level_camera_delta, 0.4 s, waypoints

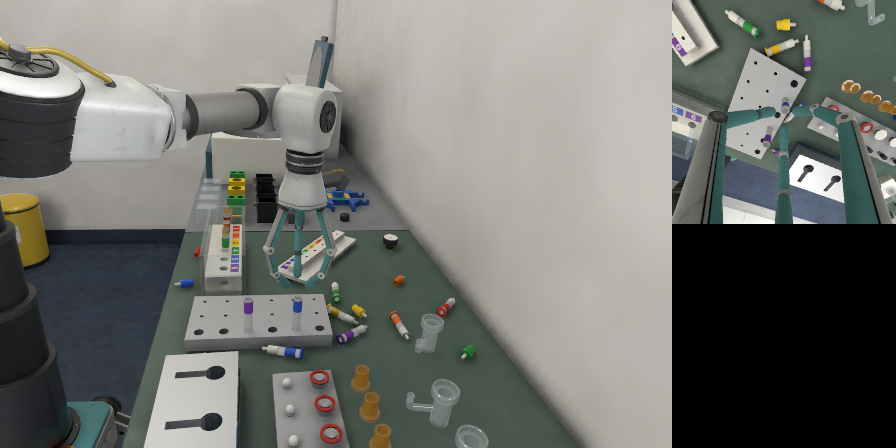R -36 407 670, -1 100 0, 11 1 -99, 30, tips 0 -21 200, 18 11 200, -19 11 200. Base. Camera 541, 3 40 91, 100 -8 0

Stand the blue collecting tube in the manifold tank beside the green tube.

R501542500500500499501t500500500i500500500m500500500 B500500500
